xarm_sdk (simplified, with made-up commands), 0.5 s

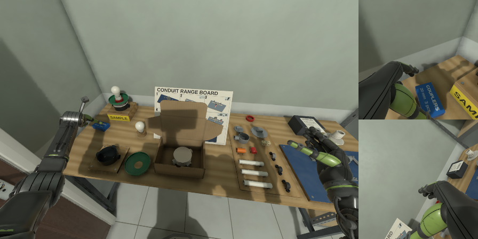R 393 -371 1117, 86 51 9, 51 -86 -2, 96, tips 15 -12 123, 21 106 124, 4 106 125, -13 107 122, -28 104 102. L 662 548 902, 55 -17 -82, -30 -95 0, 96, tips 15 12 123, 24 -105 124, 6 -106 125, -10 -40 66, -21 -39 60. Base. Camera 105 5 1432, 75 3 -67, 5 -100 0
right.set_servo_cartesian([392.7, -371.1, 1117.1, -14.1, -84.5, -135.3])
right.set_gripper_position(850)
right.move_thumb(14.9, -12.0, 123.1)
right.move_index(21.1, 105.6, 124.2)
right.move_middle(3.9, 106.3, 125.3)
right.move_ring(-12.5, 106.7, 121.6)
right.move_little(-28.1, 104.4, 102.2)
left.set_servo_cartesian([661.7, 548.0, 902.2, -179.9, -35.3, -17.5])
left.set_gripper_position(850)
left.move_thumb(15.1, 12.2, 123.0)
left.move_index(23.8, -105.4, 124.4)
left.move_middle(6.0, -106.3, 125.0)
left.move_ring(-9.9, -40.0, 65.7)
left.move_little(-21.3, -39.4, 59.5)
base.move(0.0, 0.0, 0.0)

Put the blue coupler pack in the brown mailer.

right.set_servo_cartesian([393.6, -371.0, 1116.9, -14.1, -84.5, -135.3])
left.set_servo_cartesian([683.2, 543.6, 840.4, -179.8, -35.3, -17.6])
left.move_thumb(15.1, 11.9, 122.7)
left.move_index(23.8, -105.6, 124.5)
left.move_middle(5.9, -105.7, 125.0)
left.move_ring(-9.9, -40.0, 65.8)
left.move_little(-20.9, -39.5, 59.7)
